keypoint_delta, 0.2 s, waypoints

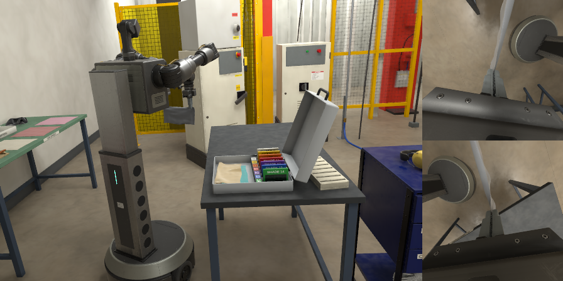R -169 450 2162, 0 100 0, 42 0 91, 2. L -357 450 2248, 0 100 0, -42 0 -91, 2. Base. Camera 662, -2 31 95, 100 6 0

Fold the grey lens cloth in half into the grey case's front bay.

R501501500502499504499499496 L502500500501500505497500497 B506500463
